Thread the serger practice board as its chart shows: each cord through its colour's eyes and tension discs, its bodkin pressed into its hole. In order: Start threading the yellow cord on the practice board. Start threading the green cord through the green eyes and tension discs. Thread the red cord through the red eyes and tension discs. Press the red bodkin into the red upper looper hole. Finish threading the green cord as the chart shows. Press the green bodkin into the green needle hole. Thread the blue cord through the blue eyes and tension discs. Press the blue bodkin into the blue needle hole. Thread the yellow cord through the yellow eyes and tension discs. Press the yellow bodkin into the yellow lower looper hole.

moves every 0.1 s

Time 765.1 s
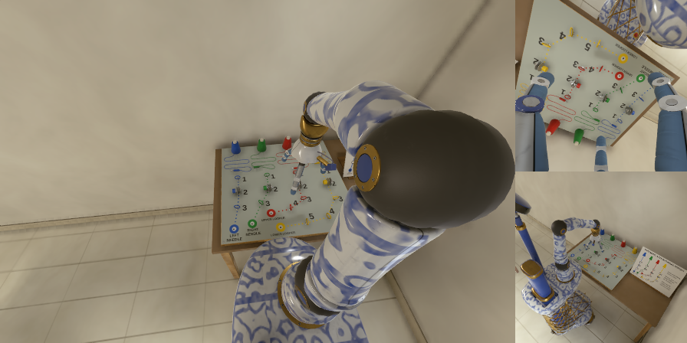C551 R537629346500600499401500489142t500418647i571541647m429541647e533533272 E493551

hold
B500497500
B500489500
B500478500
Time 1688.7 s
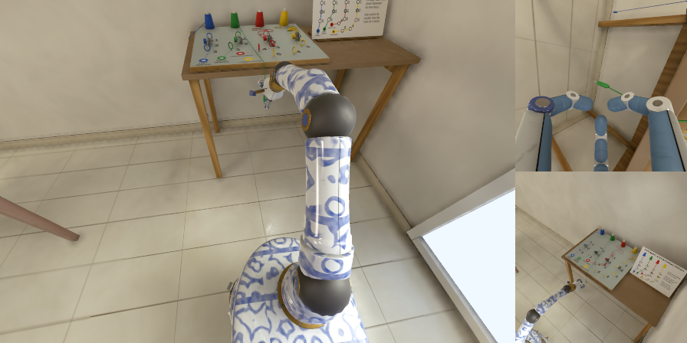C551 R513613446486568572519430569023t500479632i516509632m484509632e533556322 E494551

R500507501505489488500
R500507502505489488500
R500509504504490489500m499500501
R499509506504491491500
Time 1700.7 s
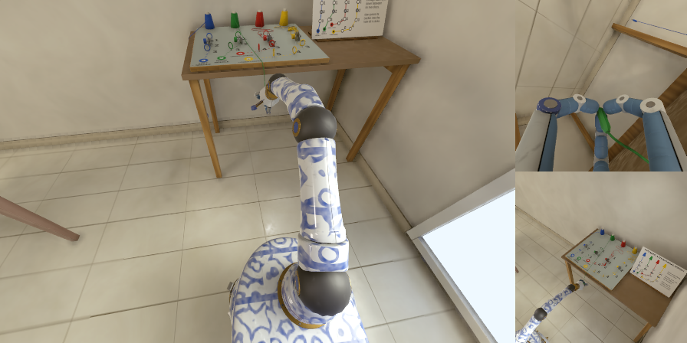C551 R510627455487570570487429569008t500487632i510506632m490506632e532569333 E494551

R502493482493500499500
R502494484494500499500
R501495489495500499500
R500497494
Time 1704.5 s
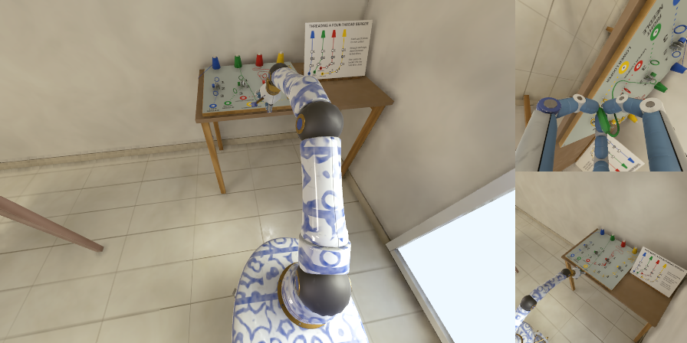C551 R511623448488577563486436575008t500487632i510506632m490506632e532565329 E494551

R500481500e500481500
R501481500e500481500
R500481500e500481500
R500480500e500480500
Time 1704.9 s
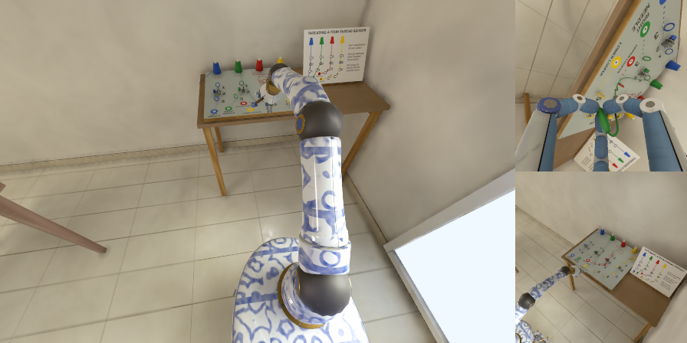C551 R511623448488577563486436575008t500487632i510506632m490506632e532565329 E494551

R500480500e500479500
R500479500e500479500
R500479500e500479500
R500478500e500479500
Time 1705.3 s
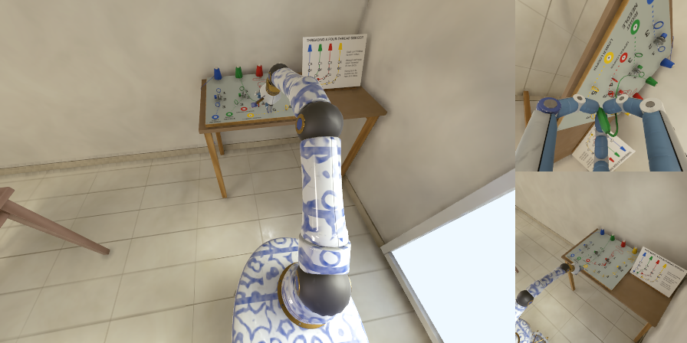C551 R511623448488577563486436575008t500487632i510506632m490506632e532565329 E494551

R500478500e500479500
R500479500e500479500
R500479500e500479500
R500479499e500479500
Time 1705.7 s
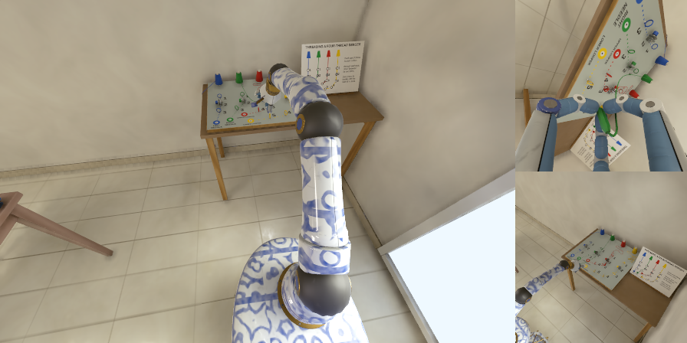C551 R511623448488577563486436575008t500487632i510506632m490506632e532565329 E494551

R500480499e500480500
R500481500e500481500
R500483500e500481501
R500485500e500481501
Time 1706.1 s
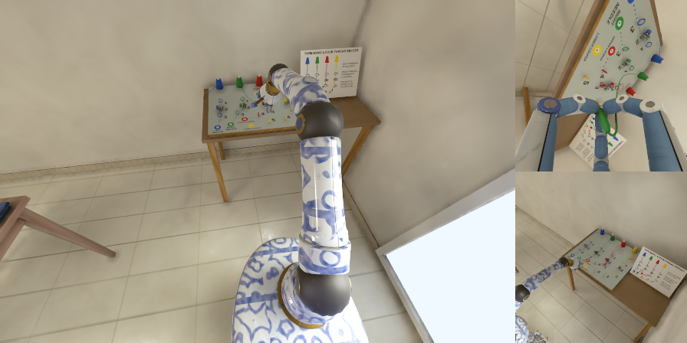C551 R511623448488577563486436576008t500487632i510506632m490506632e532565329 E494551

R501489500e500485501
R500493500e500491500
R500496500
hold
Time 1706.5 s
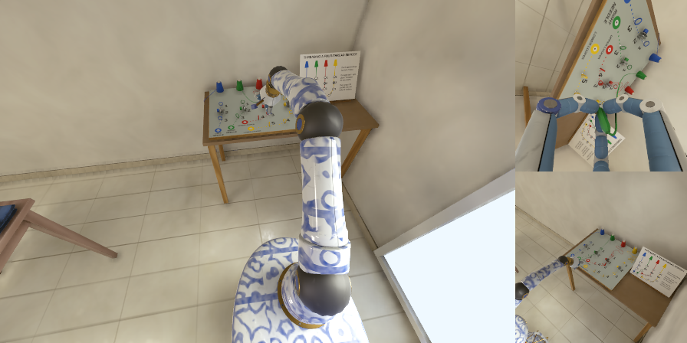C551 R511625448488577563486436576008t500487632i510506632m490506632e532565330 E494551

hold
hold
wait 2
R500499499
B501500500
